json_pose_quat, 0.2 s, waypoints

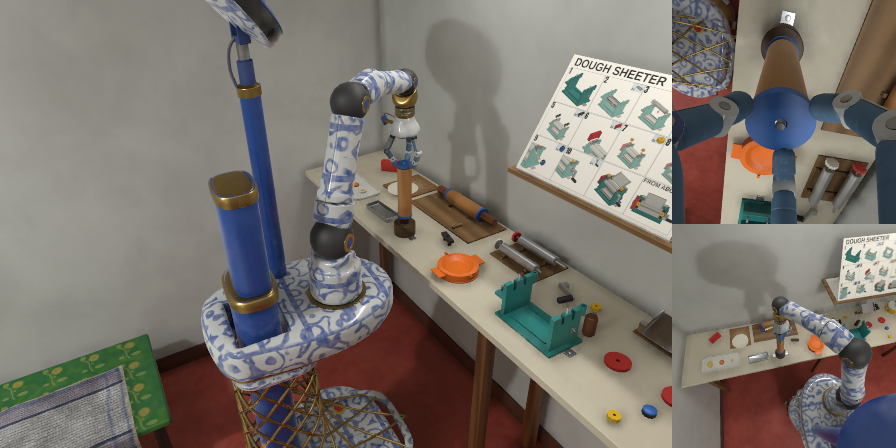R 418 273 263, 0 1 -100, 97 -23 0, 43, tips 0 -32 146, 24 14 146, -26 15 146. Base. Camera -307 -1069 945, 29 81 -51, 92 -38 -7
{"arm": {"position": [0.418, 0.273, 0.263], "rotation": [0.002, -0.784, -0.621, -0.002], "gripper": 0.043, "thumb": [0.000, -0.032, 0.146], "index": [0.024, 0.014, 0.146], "middle": [-0.026, 0.015, 0.146]}, "base": [0.000, 0.000, 0.000]}

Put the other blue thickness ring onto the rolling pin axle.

{"arm": {"position": [0.418, 0.274, 0.258], "rotation": [0.002, -0.842, -0.539, -0.002], "gripper": 0.029, "thumb": [0.000, -0.025, 0.144], "index": [0.015, 0.009, 0.142], "middle": [-0.017, 0.009, 0.143]}}
